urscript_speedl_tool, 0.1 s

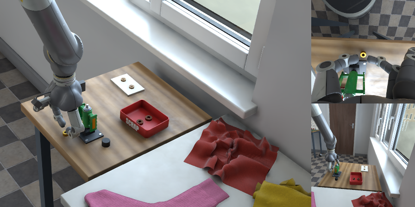R -186 984 1143, 0 100 0, -62 0 78, 21, tips 0 -23 158, 30 123 159, 0 21 160, -30 122 160. Base. Camera 1007, 5 60 80, 100 -8 0

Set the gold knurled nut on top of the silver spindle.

speedl(in_tool([0.000, 0.000, 0.053, 0.00, 0.00, 0.00]), a=5)
rq_move(220)
set_thumb([0.000, 0.000, 0.000])
set_index([0.000, 0.000, 0.000])
set_middle([0.000, 0.000, 0.000])
set_ring([0.000, 0.000, 0.000])
set_base([0.000, 0.000, 0.00])
